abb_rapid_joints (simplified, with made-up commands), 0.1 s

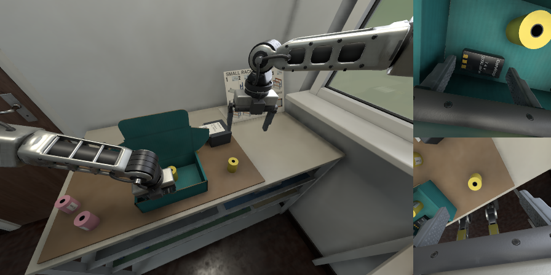R joints 112 29 -114 89 -70 78 -127, 485 -136 238, 0 0 -100, 0 -100 0, 110. L joints 86 43 -117 125 -121 71 -70, 347 161 55, 17 6 -98, 34 -94 0, 79. Torso joints 479. Base. Head 0 43. Camera 123 0 527, 73 0 -68, 0 -100 0
T_ROB_R: MoveAbsJ [112.4,29.4,-114.0,89.0,-69.9,78.5,-126.6], v10, fine, tool0;
T_ROB_R: g_MoveTo 110.0;
T_ROB_L: MoveAbsJ [85.7,42.9,-117.2,124.7,-121.2,70.8,-69.5], v10, fine, tool0;
T_ROB_L: g_MoveTo 79.2;
Set_torso [478.7];
Set_base [0.0,0.0,0.0];
Set_head [0.1,43.1];

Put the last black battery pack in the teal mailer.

T_ROB_L: MoveAbsJ [91.4,45.5,-113.6,128.6,-113.5,74.7,-71.7], v300, fine, tool0;
Set_base [-0.2,0.0,0.0];
